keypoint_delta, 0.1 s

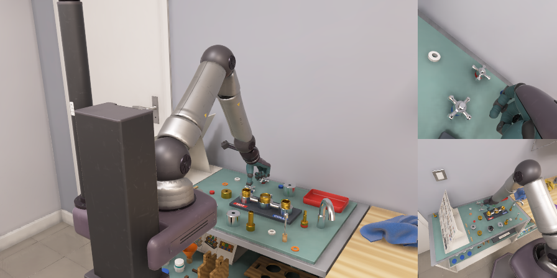R 175 650 1393, -1 100 -1, 58 1 81, 21, tips 16 22 106, 17 73 107, 6 43 75, -10 40 66, -21 39 59. Base. Camera 724, 0 32 95, 100 1 0

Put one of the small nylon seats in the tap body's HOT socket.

R478508565504500504499500497t500501500i500500500m500500499r500500500l501499500 B500500500
